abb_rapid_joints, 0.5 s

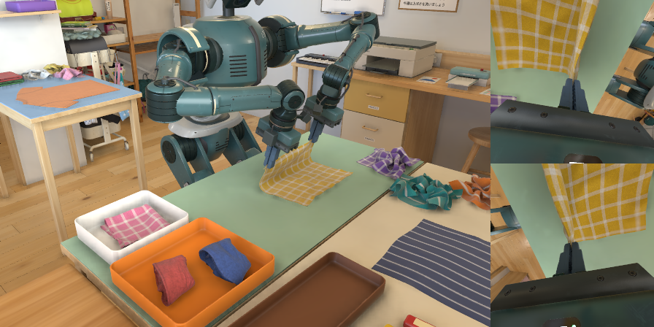R joints 82 48 -88 111 -82 96 -29, 367 -189 84, -28 -1 -96, 96 4 -28, 3. L joints 103 20 -113 103 115 -72 -14, 354 38 87, -28 -2 -96, -96 -4 28, 3. Torso joints 293. Base. Camera 1028 -982 565, -62 66 -42, 73 69 -1
T_ROB_R: MoveAbsJ [81.6,47.8,-87.9,110.6,-82.5,96.0,-29.1], vmax, fine, tool0;
T_ROB_R: g_MoveTo 2.5;
T_ROB_L: MoveAbsJ [103.0,19.8,-112.7,103.3,115.5,-72.4,-13.5], vmax, fine, tool0;
T_ROB_L: g_MoveTo 2.5;
Set_torso [293.3];
Set_base [0.0,0.0,0.0];

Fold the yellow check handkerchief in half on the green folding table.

T_ROB_R: MoveAbsJ [81.5,40.3,-88.2,94.3,-77.7,101.7,-36.9], vmax, fine, tool0;
T_ROB_R: g_MoveTo 3.0;
T_ROB_L: MoveAbsJ [98.9,16.9,-111.5,88.0,122.7,-80.6,-25.2], vmax, fine, tool0;
T_ROB_L: g_MoveTo 2.9;
Set_base [0.1,-0.1,0.0];
